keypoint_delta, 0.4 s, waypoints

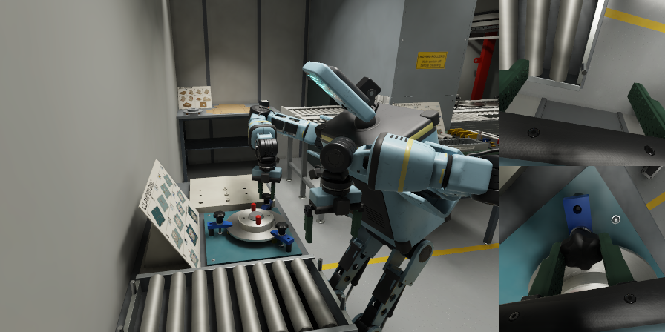R 65 546 1143, 0 100 0, 96 0 -26, 37. L 200 422 663, 0 100 0, 98 0 18, 110. Base. Camera 622, 0 34 94, 100 1 0

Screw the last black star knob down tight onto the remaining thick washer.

R500499500534501522466500474 L499501499501500503501501503 B500500500
